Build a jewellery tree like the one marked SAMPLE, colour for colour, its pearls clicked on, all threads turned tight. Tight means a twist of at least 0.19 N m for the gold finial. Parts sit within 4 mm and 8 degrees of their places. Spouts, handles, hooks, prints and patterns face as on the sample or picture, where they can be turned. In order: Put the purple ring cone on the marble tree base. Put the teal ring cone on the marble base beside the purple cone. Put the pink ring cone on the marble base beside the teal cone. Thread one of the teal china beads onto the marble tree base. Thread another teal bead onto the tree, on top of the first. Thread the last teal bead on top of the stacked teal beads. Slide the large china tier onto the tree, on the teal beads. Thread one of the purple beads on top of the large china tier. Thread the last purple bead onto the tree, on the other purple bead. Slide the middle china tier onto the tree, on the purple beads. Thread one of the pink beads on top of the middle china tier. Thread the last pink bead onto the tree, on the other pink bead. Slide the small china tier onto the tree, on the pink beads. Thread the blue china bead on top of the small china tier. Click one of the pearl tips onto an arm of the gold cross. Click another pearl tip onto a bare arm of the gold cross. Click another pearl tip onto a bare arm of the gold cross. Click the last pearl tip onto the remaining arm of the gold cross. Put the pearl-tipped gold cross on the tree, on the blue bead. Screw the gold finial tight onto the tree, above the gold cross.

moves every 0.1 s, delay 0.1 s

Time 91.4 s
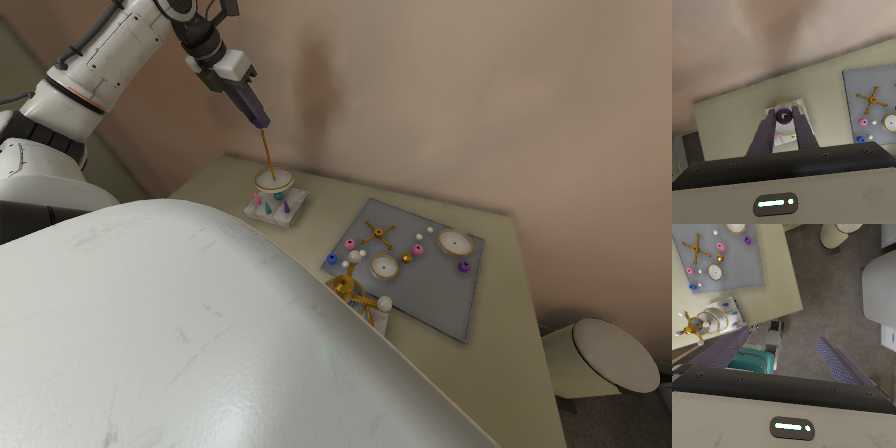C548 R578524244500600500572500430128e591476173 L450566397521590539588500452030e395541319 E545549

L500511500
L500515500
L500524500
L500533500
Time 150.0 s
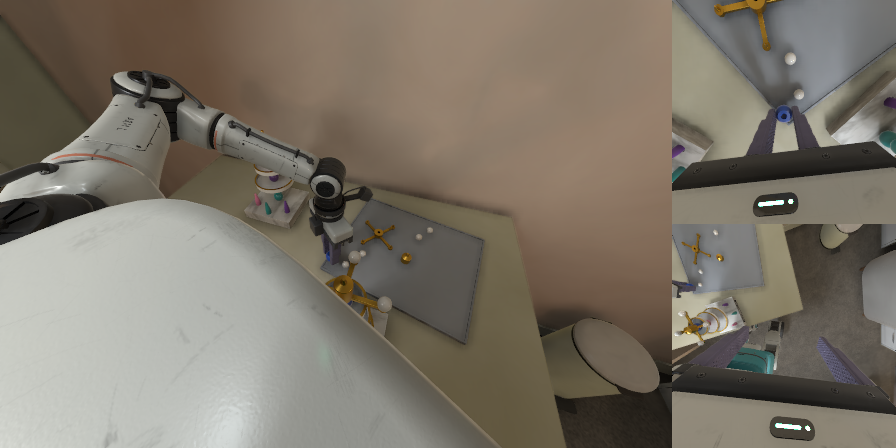C548 R578524244500600500572500430128e591476173 L496630336500600500549500413030e426535341 E545549

L481462524500494501500
L479462527500494501500
L479463529500494500500
L478463529500493500500
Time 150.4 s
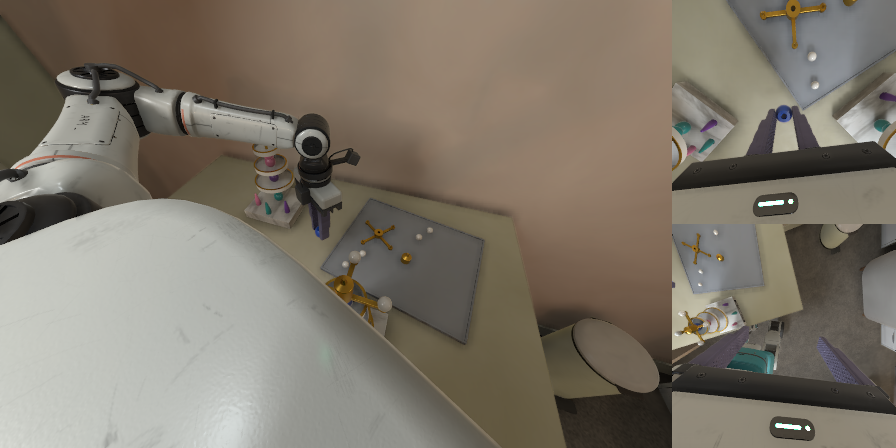C548 R578524244500600500572500430128e591476173 L489613346500600500556500417030e415532336 E545549

L478463528500493501500
L478464528500493501500
L478464529500493501500
L478463529500494501500
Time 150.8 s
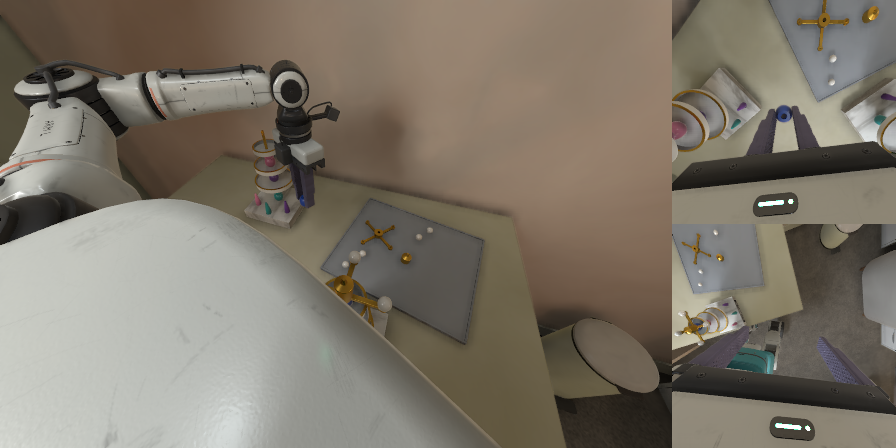C548 R578524244500600500572500430128e591476173 L479597359501600500564499423030e408532331 E545549

L478463529501494501500
L478464529501493501500
L478464529501493500500
L477466531500493500500
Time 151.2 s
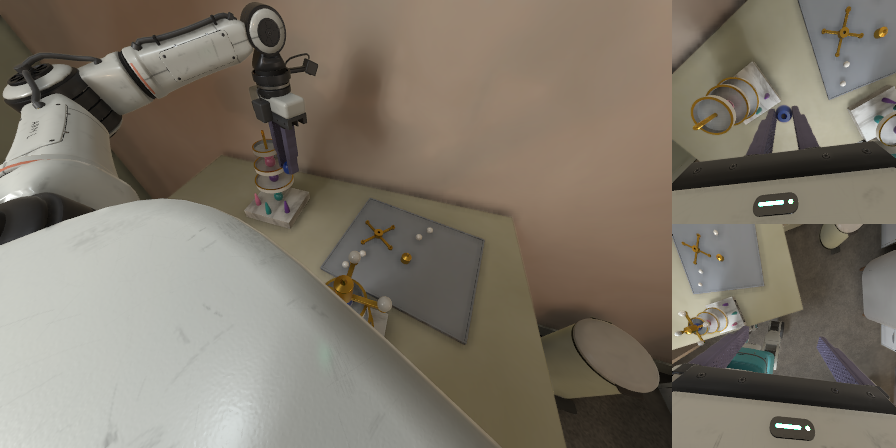C548 R578524244500600500572500430128e591476173 L468579373500600500572499431030e408530331 E545549

L475469533500493501500e509488504
L474475534501493501500
L474483534501493501500
L477492530501494501500
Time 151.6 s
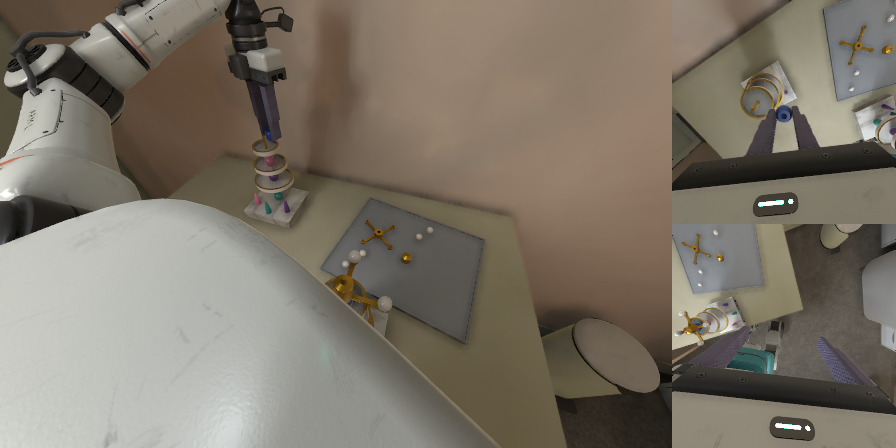C548 R578524244500600500572500430128e591476173 L458567385501600499579499438030e411526333 E545549

L483499522501496501500
L490501514
hold
hold
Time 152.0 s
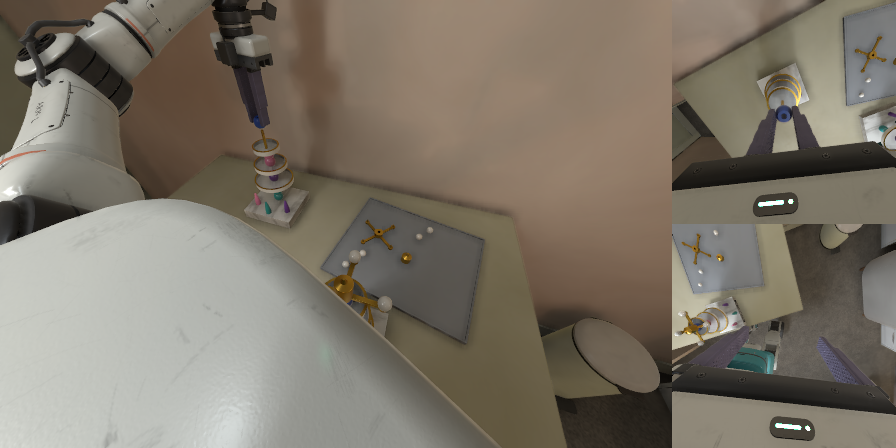C548 R578524244500600500572500430128e591476173 L450565395500600499582499443030e415524335 E545549

hold
L500501500
L500502500
L500505499
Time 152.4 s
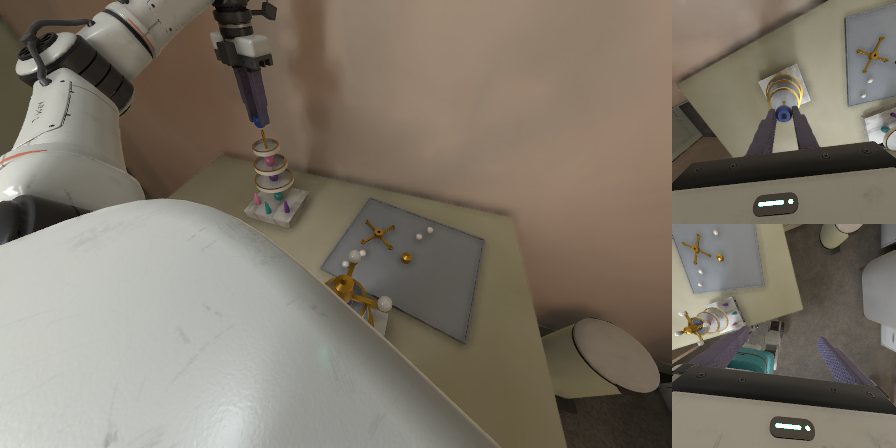C548 R578524244500600500572500430128e591476173 L450565396500600500582500443030e415524335 E545549

L500509499
L500513500
L501519500
L500526500
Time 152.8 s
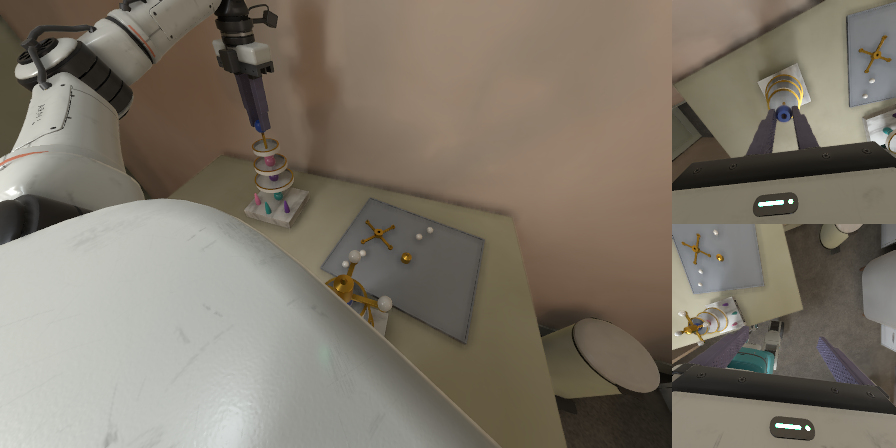C548 R578524244500600500572500430128e591476173 L450569395500600500582500443030e414525334 E545549

L500526500
L500520500
L500512500500500499510
L500506500500500499506
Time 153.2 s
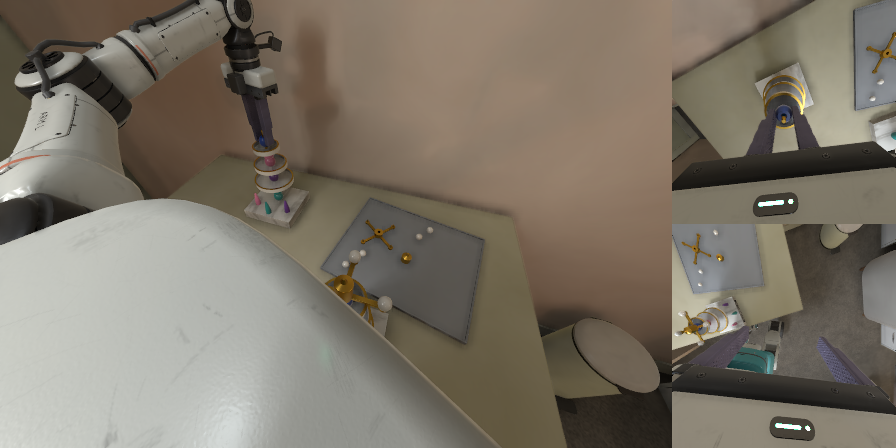C548 R578524244500600500572500430128e591476173 L450579395500600500582500443030e412528333 E545549

hold
hold
L500501500
hold
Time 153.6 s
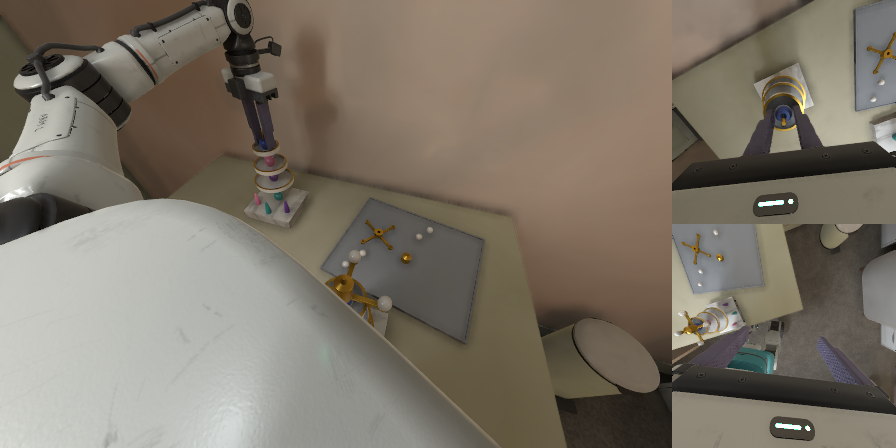C548 R578524244500600500572500430128e591476173 L450581395501600500582499443036e411529333 E545549

hold
hold
L497493496
L495487489
L497484477500501500500
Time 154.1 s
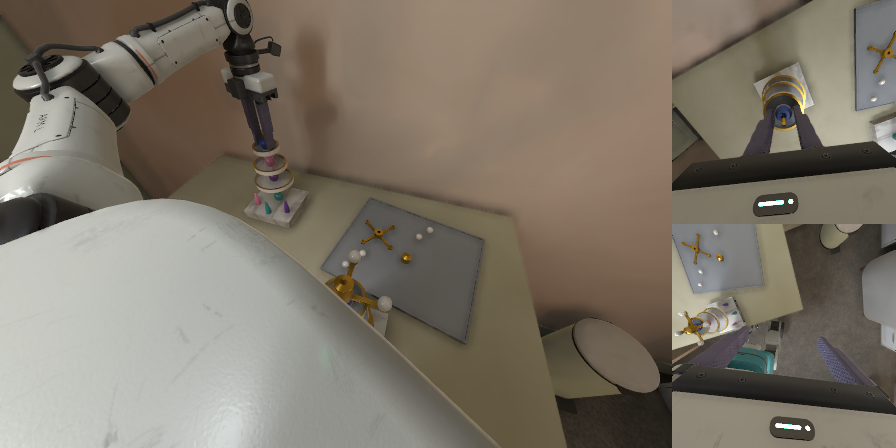C548 R578524244500600500572500430128e591476173 L449580395500600500582500443036e410529333 E545549

L504487468500502501500
L518500466500503501500
L531516468499503500500
L537526472499504500500
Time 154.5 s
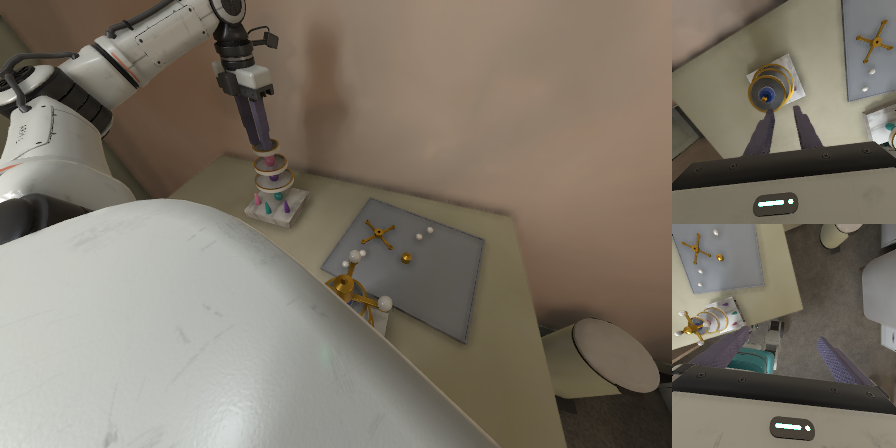C548 R578524244500600500572500430128e591476173 L452576383500600501581501441036e405531329 E545549

L539530475499504500496
L540531476499504499500
L539530476499503499500e512496508
L538530477500503499500e516495510
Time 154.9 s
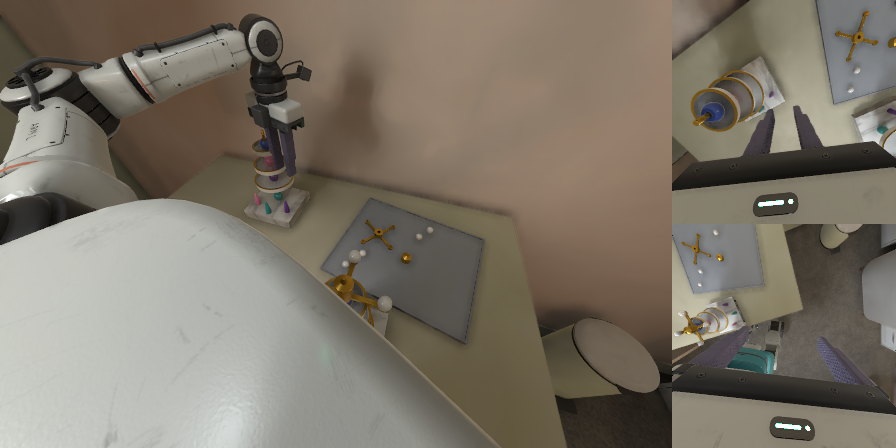C548 R578524244500600500572500430128e591476173 L471590370499600500577501436036e409531332 E545549

L539530477500504499500e519494512
L539529477500504499500
L538529477500504499500
L538530477500504499500
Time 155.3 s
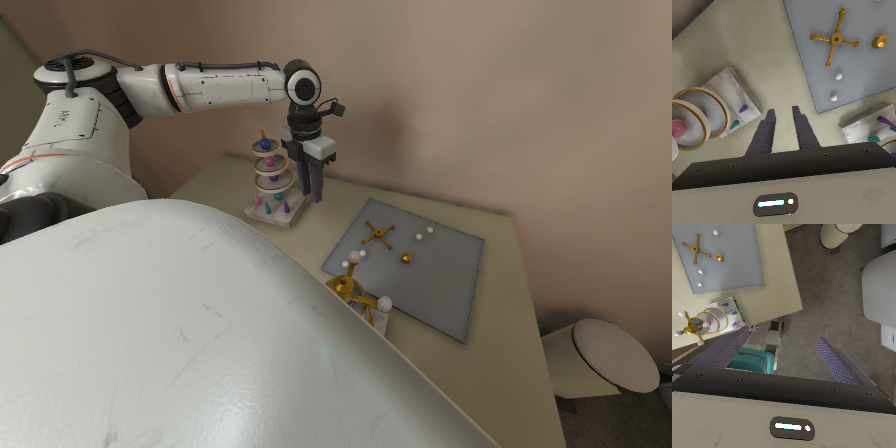C548 R578524244500600500572500430128e591476173 L486601361499600500574501432032e416529336 E545549

L539530477500503499500
L539530477500503500500
L538529477500504499500e541503512
L536528479500504499500e538502509
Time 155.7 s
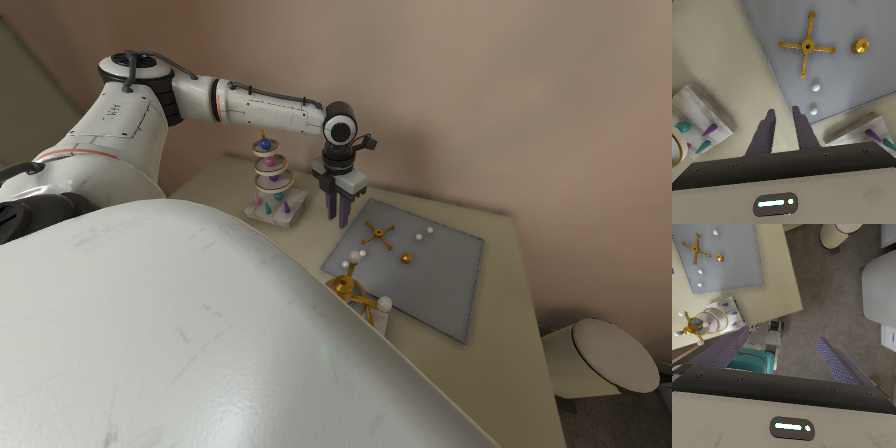C548 R578524244500600500572500430128e591476173 L503615351499600500570501428032e431530343 E545549

L533525480500503499500
L525519485
L517512490500501499500
L509506495500501499500
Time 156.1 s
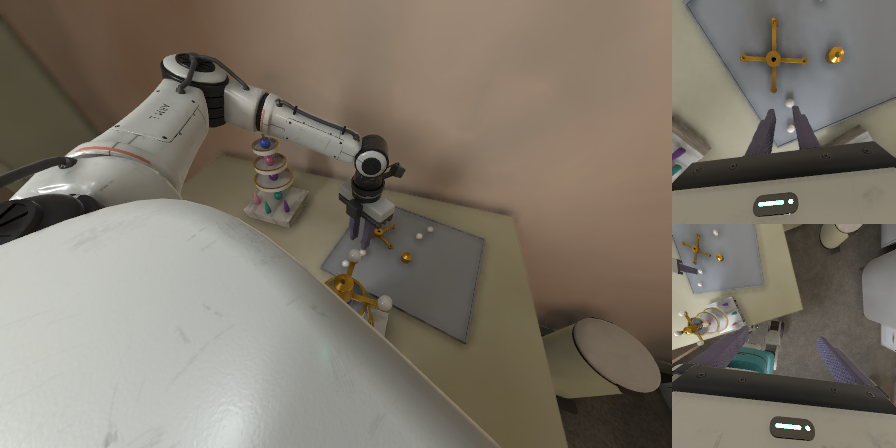C548 R578523244500600500572500430128e591476173 L518626342499600500567501425032e449532346 E545549

hold
hold
hold
L499504501
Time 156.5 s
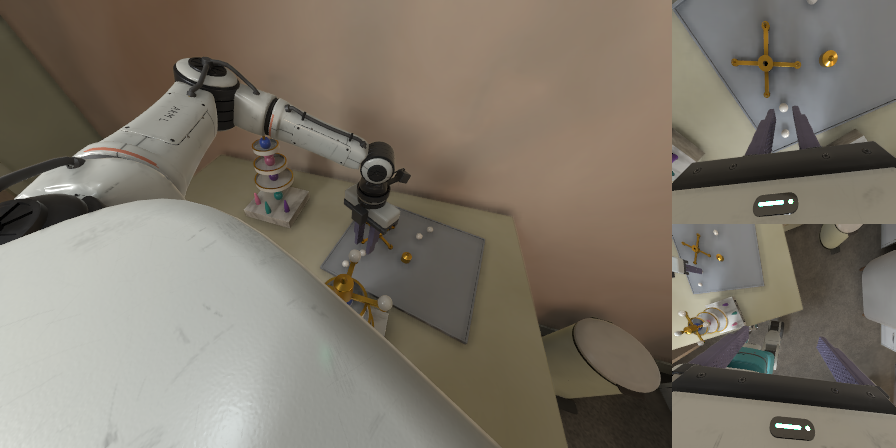C548 R578523244500600500572500430128e591476173 L520627341500600500566500425032e450532346 E545549

L499510501
L499515500
L500517500
L500515500
